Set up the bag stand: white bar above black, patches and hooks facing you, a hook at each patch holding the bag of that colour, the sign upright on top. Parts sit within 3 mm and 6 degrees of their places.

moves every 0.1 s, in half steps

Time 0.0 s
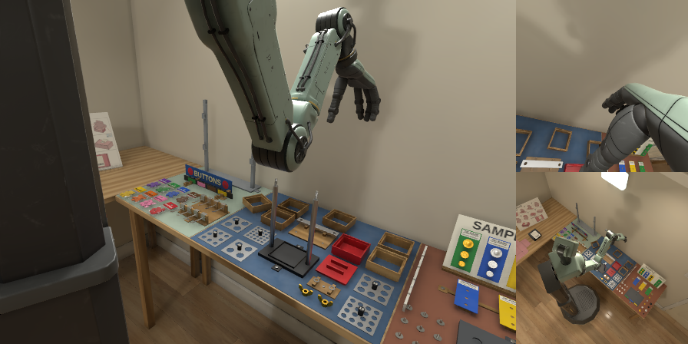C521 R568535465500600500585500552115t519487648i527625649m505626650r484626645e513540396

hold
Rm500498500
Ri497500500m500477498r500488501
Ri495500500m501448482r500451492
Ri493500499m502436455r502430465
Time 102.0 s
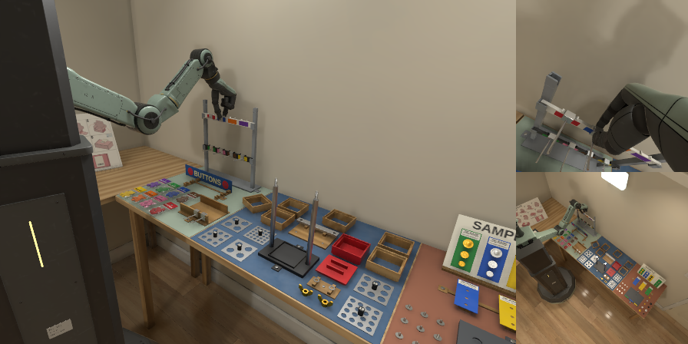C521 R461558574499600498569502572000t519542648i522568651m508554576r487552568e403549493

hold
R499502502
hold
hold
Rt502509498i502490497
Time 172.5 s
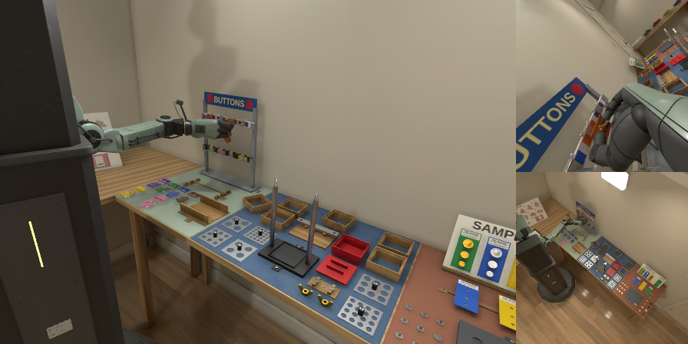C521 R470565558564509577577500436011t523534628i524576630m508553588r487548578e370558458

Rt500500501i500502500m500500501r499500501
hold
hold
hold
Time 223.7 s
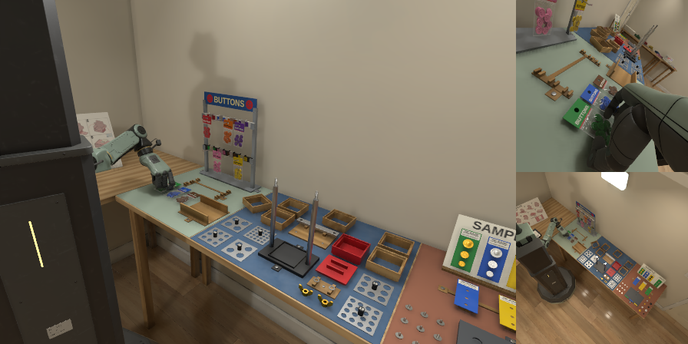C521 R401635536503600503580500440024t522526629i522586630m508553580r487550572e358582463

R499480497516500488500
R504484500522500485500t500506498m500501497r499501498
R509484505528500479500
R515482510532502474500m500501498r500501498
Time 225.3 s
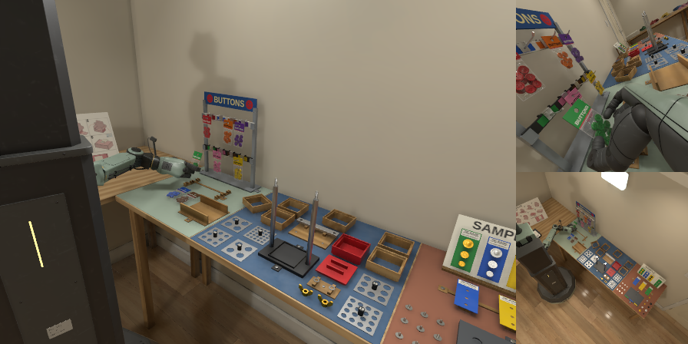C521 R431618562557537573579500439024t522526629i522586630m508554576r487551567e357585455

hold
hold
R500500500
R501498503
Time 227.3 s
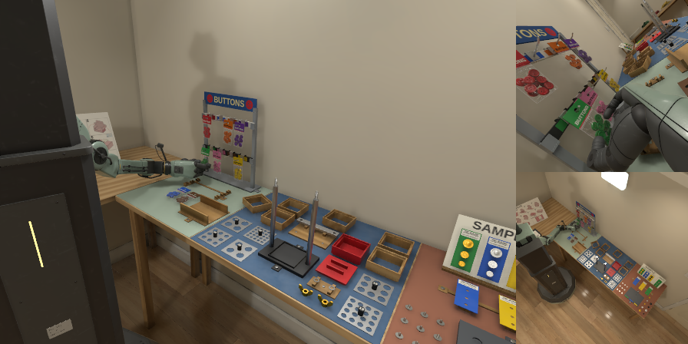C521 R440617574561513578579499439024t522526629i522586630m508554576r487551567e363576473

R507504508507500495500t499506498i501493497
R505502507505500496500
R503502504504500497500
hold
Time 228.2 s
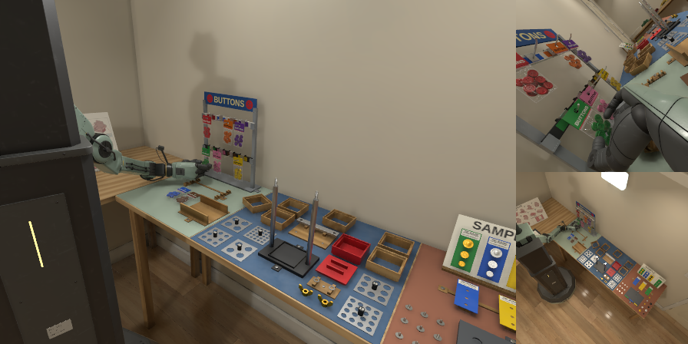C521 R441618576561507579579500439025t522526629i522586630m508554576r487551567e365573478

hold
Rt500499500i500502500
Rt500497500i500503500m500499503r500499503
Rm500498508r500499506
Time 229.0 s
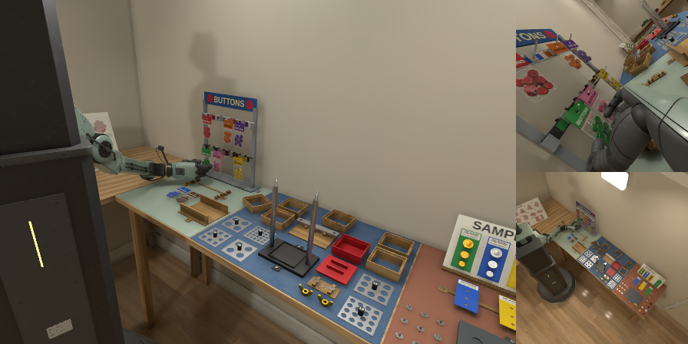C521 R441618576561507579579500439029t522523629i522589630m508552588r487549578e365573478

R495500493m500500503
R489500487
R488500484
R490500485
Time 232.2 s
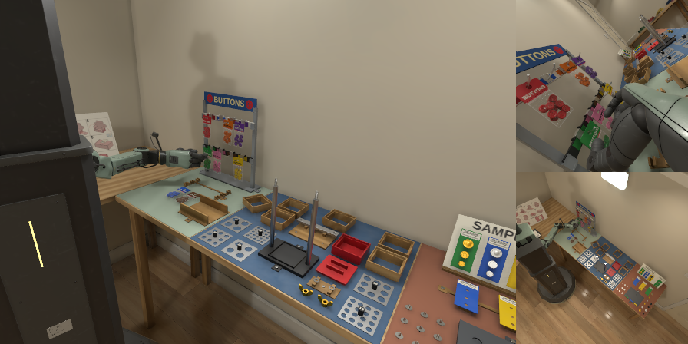C521 R437604569564513576577500436031t522522632i521591633m508553589r487549580e360581465

R479502468480500516500t499497502
R470506459472498521500
R463508446469498524500
R460514435468498526500
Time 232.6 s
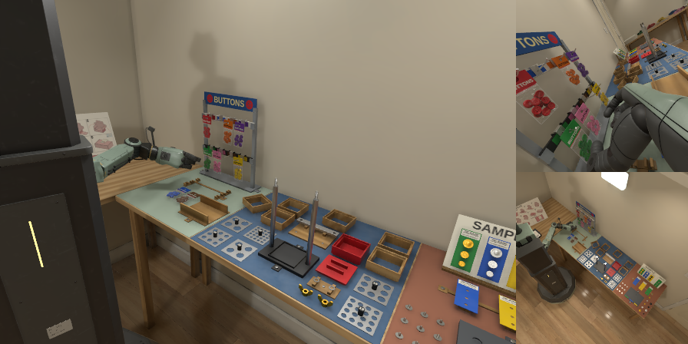C521 R429606559558539571577500437033t521520633i521592634m508553589r487549580e357586453

R460522428464498528500
R459528425461498529500
R460532423461500529500
R463538423463500530500
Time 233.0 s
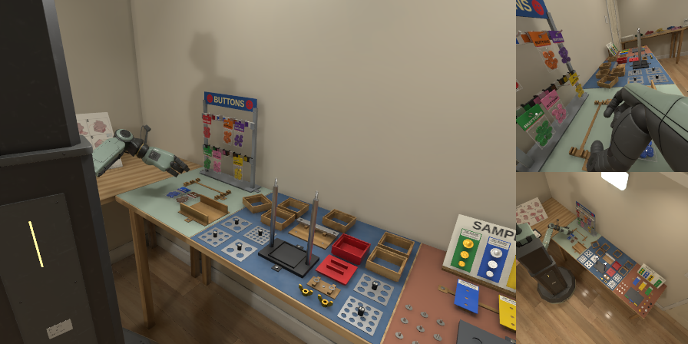C521 R419614541545569556579500438033t521520633i521592634m508553589r487549580e354589442

R466542424463500530500
R472542430461500529500
R477540437461498529500
R485530456469500524500
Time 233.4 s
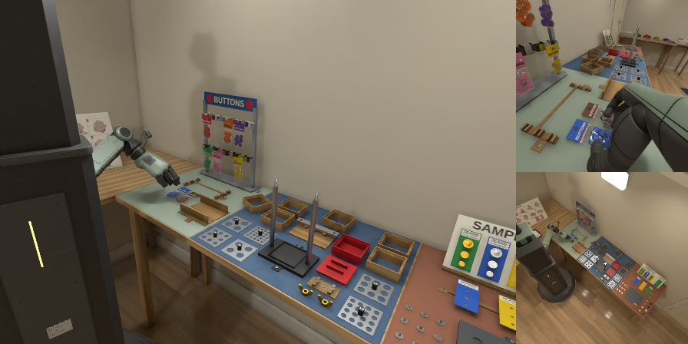C521 R413623527528588537580500439033t521520633i521592634m508553589r487549580e354590438

R493518476477500517500
R499508490486500508500
hold
R501500498499502502500
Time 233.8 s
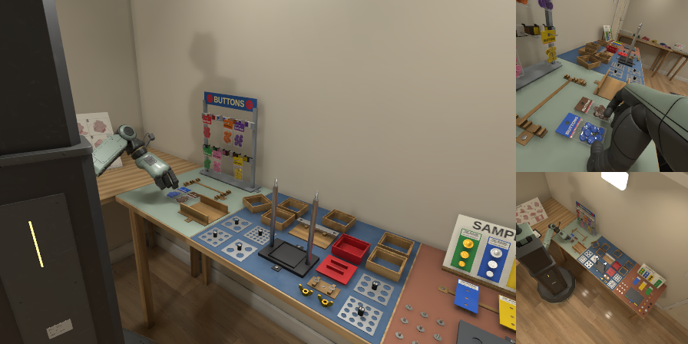C521 R411626523521594527579500439033t521520633i521592634m508553589r487549580e355590440

R500500500
hold
R504504502496500503500
R507510504493498505500
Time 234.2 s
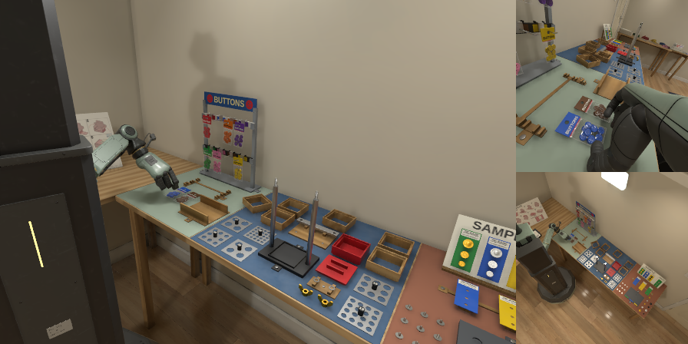C521 R412626523520594526579500439033t521520633i521592634m508553589r487549580e355589441

R512516507485498510500
R516522509481498515500
R515524510481498515500
R511522508481500515500
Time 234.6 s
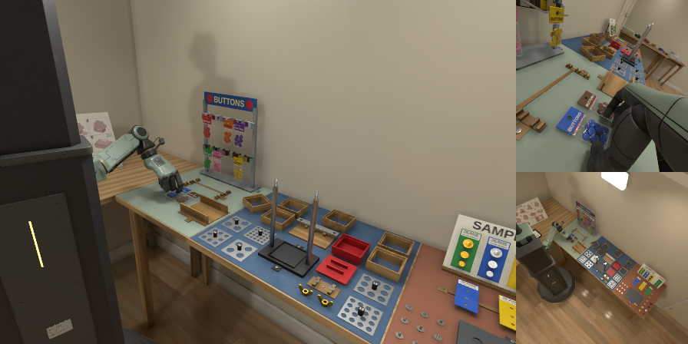C521 R415631524509599512580500440033t521520633i521592634m508553589r487549580e359587449

R507520508483500514500
R505520507485500510500
R503518504488500509500
R501512503492500507500
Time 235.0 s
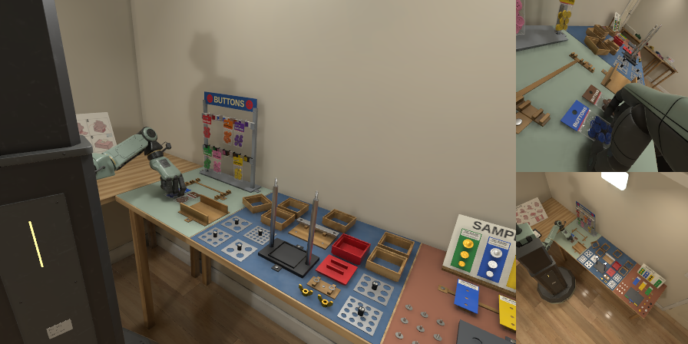C521 R415636525501600502580500440033t521520633i521592634m508553589r487549580e362584457

R502506501496500503500
hold
hold
R498504499t500501498i500499499
R500508500t501504496i501496496
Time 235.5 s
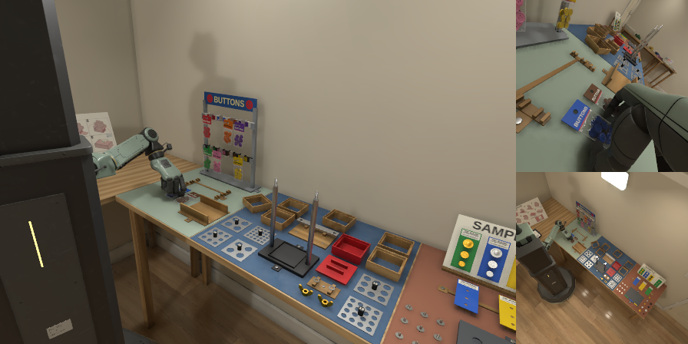C521 R415636525500600500580500440033t521520633i521592634m508553589r487549580e362584458

R500510500t501508496i501493496
R499510502t501510498i502490498
Rt500499500i500499499r500500499
Rt500500499i500498499m500500497r500500497
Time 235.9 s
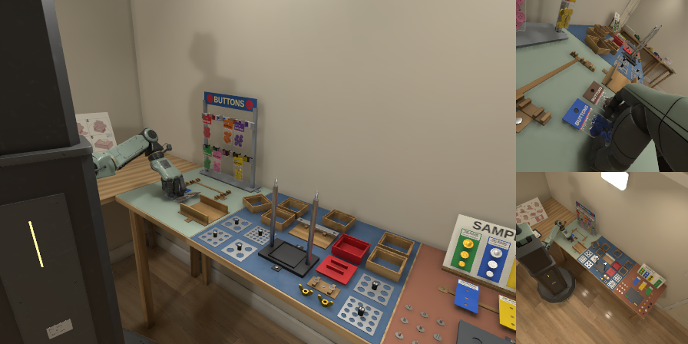C521 R415637525501600500580499440024t522527629i522587630m508553589r487549580e362584458

Ri500499499m500500496r500500496
Rt500503499i500497500
Rm500500496r500500497
R499504497t500503500i500496500m500500496r500500497
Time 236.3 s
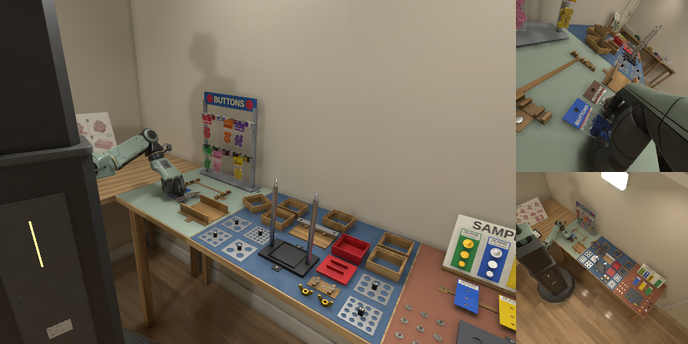C521 R415637525501600500580499440024t522526628i522586630m508553585r487549576e362584458

R499488497506500497500t501504499i501495499m500500496r500500497
R499466497514500492500t501505499m500500496r500500497
R504440502525500484500t501506498i501494498r500501497
R511424506532500479500m500500497r500501497
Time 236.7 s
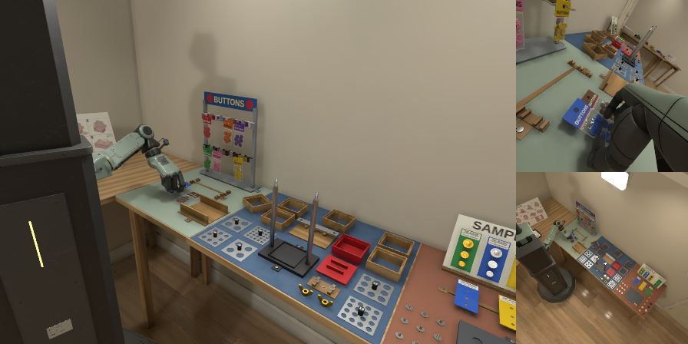C521 R416630526508599511580500440024t523526629i523586630m508553579r487549571e360586453

R521418511535500474500
R530418521536502472500t500506499m500501497r500501498
R535420528536502472500
R539422533537500470500r500501498
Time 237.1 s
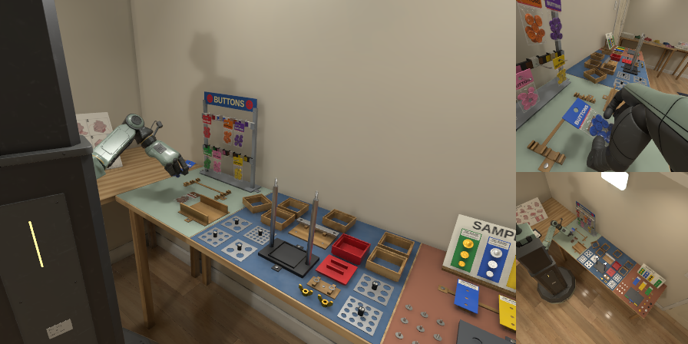C521 R423611531528589536580500440024t523527629i522586630m508554576r487551569e358588447

R543422535539500471500
R542426536539502471500
R544430540537502470500
R545436543537500470500
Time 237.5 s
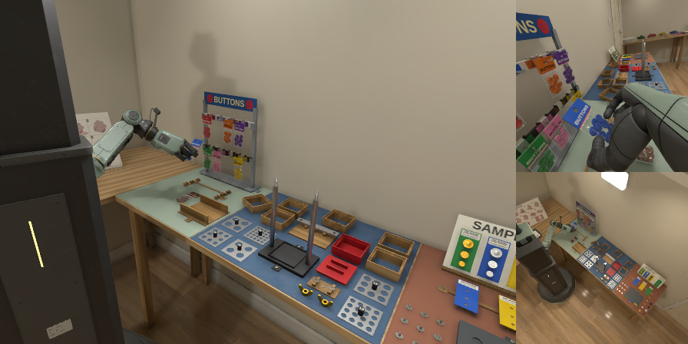C521 R431595539543570556579500439024t523527629i522586630m508554576r487551568e358588446

R546442545538500473500
R544448545535500474500
R534462537528500479500
R522478526519500485500
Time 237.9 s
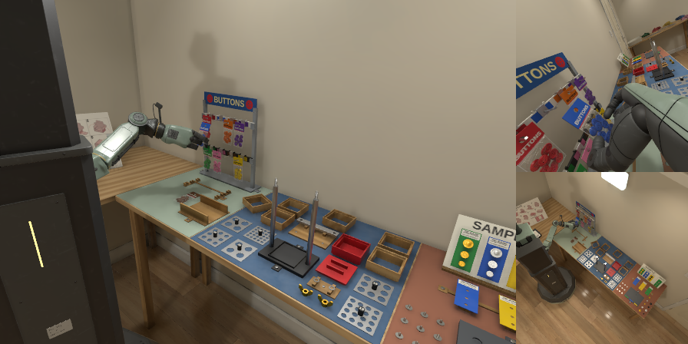C521 R443581550555541572579500439024t523527629i522586630m508554576r487551567e360587448

R511490513
R503496504504500497500
hold
hold
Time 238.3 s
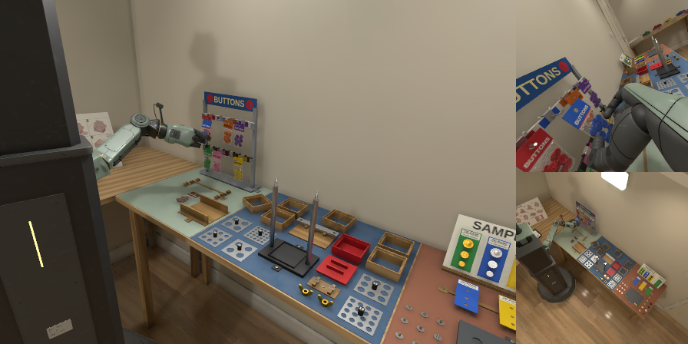C521 R444579552557536574579500439024t523527629i522586630m508554576r487551567e360587449

R508488511
R516480520
R520486527501500498500
R520498527505500496500
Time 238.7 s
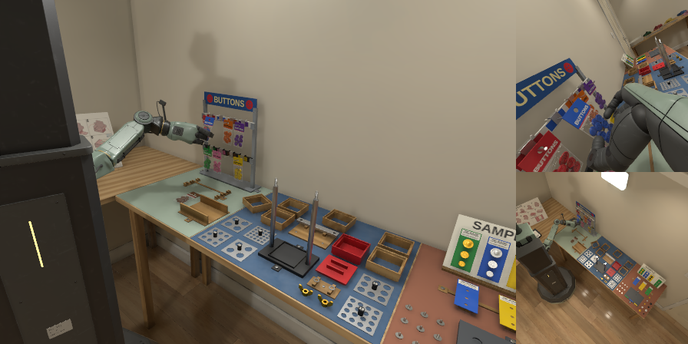C521 R447577556557536574579500439024t523527629i522586630m508554576r487551567e362586453

R515502522507500495500
R510506515508500493500
R509506509508500493500
R509506509507500495500
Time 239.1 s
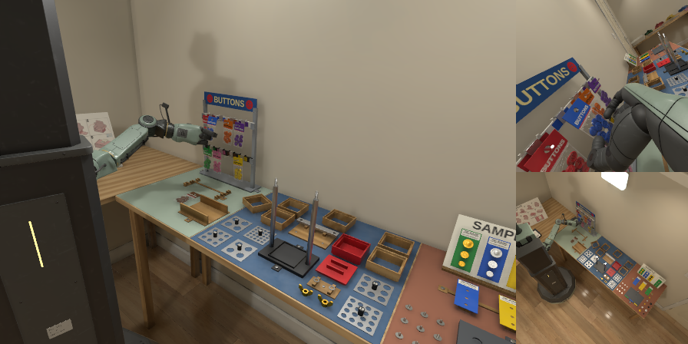C521 R450577560558528576579500439024t523527629i522586630m508554576r487551567e363585455

R509506509507500495500
R506508510508500493500
R507506508508500493500
R505504507507500495500
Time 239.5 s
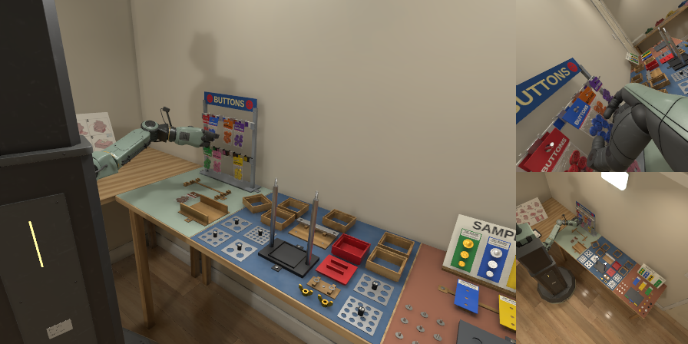C521 R452578562560521577579500439024t523527629i522586630m508554576r487551567e364584456

R505504507507500495500
R507504508508500493500
R507504508508500493500
R504504509507500495500
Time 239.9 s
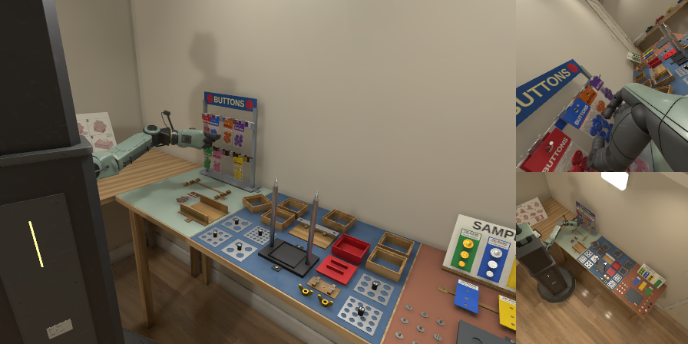C521 R453579564560513579579500439024t523527629i522586630m508554576r487551567e364584457

R505504507507500495500
R505502507507500495500
R503502504
hold
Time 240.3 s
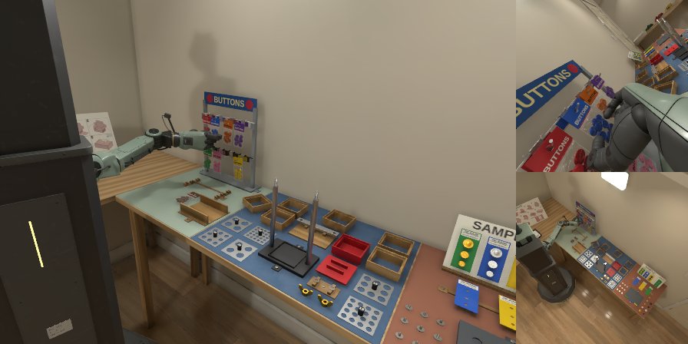C521 R454579566561508579579500439024t523527629i522586630m508554576r487551567e365583459

hold
hold
hold
Rt499504499i501495498
Rt499501500i500498500
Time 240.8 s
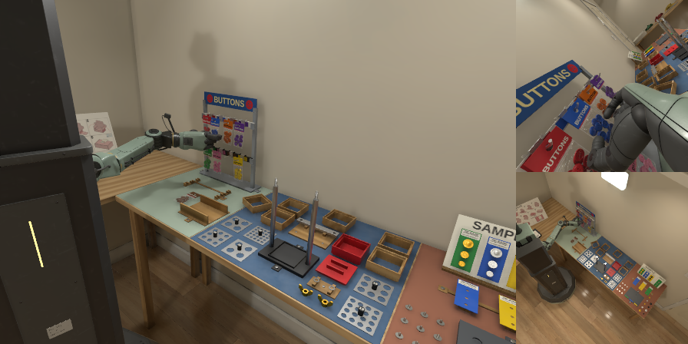C521 R454580566561508579579500439024t523527629i522586630m508554576r487551567e365583459

Rt500499500i500501500
hold
Rt501499500i500502500
Rt500497500i500503500m500499503r500499502
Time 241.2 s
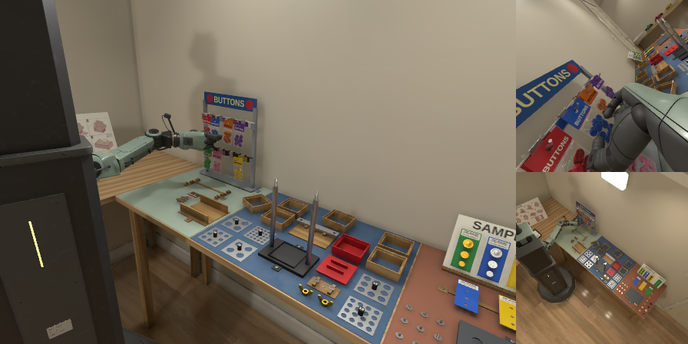C521 R454580566561508579579500439026t522526629i522587630m508554576r487551567e365583459

Rm500499507r500499506
Rm500498509r500499506
Rm500499508r500499507
Rm500500506r500499506
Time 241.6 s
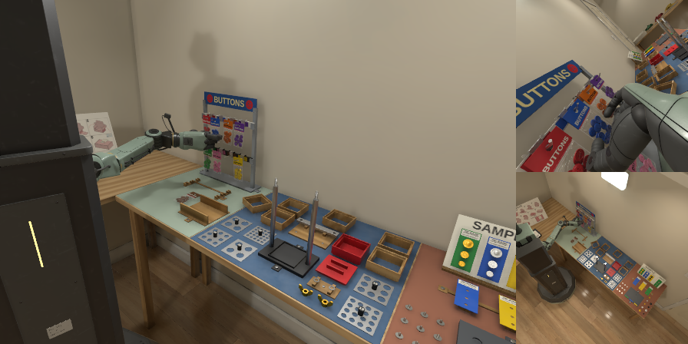C521 R454580566561508579579500439028t522523629i522589630m508552584r487550573e365583459

R499498497m500501504r500499505
R495498493
R492500486
R488500484
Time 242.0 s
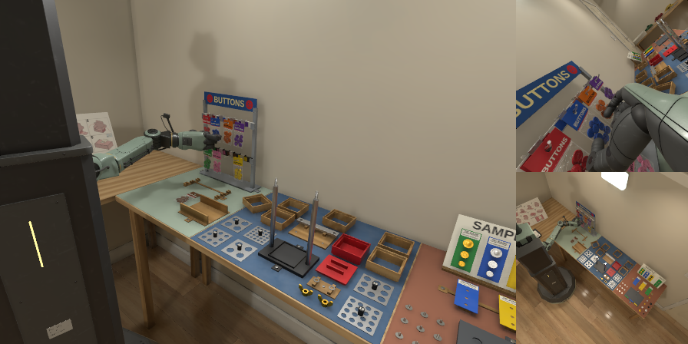C521 R453579564561508579579500439029t522523629i522589630m508552589r487549579e364584457

R489500487
hold
hold
hold
